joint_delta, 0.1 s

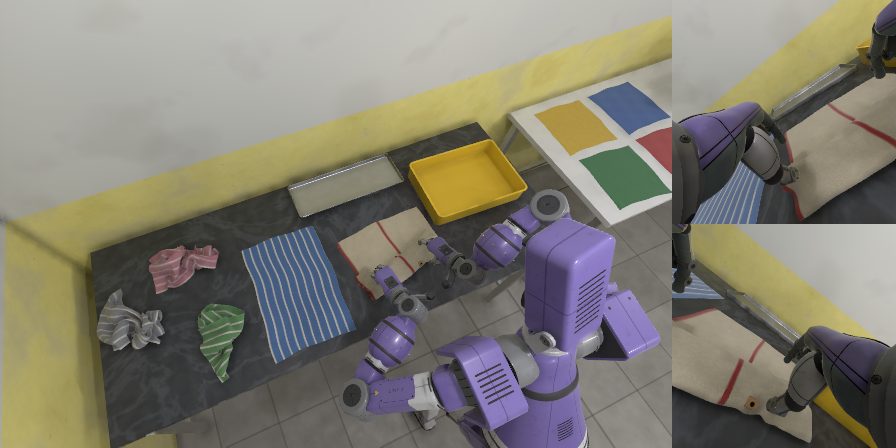R joints 127 15 -129 123 -159 79 -54, 488 13 91, 35 4 -94, 93 12 35, 41, tips 15 8 124, 15 85 125, 6 44 74, -10 40 66. L joints 40 57 -37 141 1 -79 67, 458 208 101, 36 4 -93, -92 -11 -37, 27, tips 15 -18 124, 15 -75 125, 6 -43 74, -10 -40 66. Torso joints 429. Base. Camera 98 532 1308, 45 -19 -87, -38 -92 0

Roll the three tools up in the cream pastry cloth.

R507511501497518470484494t500504500i500495500m501500501r500500500 L528493507490548485481486t500493499i501507499m500500500r499500499 B500500500
